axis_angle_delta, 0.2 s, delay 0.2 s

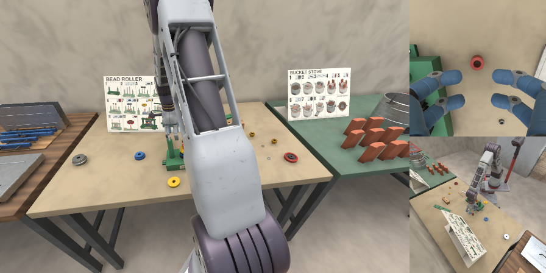R 766 -315 56, 0 0 -100, 68 -73 0, 36, tips 19 -26 131, 18 26 131, -18 25 130, -18 -26 130. Head -56 37. Camera 283 118 530, 45 -66 -60, -82 -57 0

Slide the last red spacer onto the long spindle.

position: 0.0 0.1 -3.7; rotation: -0.50 -0.86 0.09 0.1; index: 0.0 0.0 0.0; middle: 0.0 0.0 0.0; ring: 0.0 0.0 0.0
head: 0.1 0.0
